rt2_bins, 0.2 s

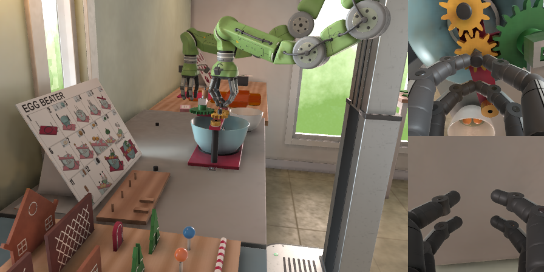R 591 -249 951, 0 0 -100, 12 99 0, 35, tips 18 -26 146, 18 26 147, -18 26 147, -18 -26 147. L 408 47 996, 0 0 -100, 97 -26 0, 10, tips 18 13 146, 18 -13 146, -18 -6 145, -18 5 145. Base. Camera 289 1304 1269, 14 -94 -31, -99 -16 3

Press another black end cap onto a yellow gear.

0 128 128 128 128 128 128 184 128 128 128 128 128 128 128 128 128 128 128 128 128 128 125 128 128 128 255 128 128 128 128 128 128 128 128 128 128 128 128 128 128 128
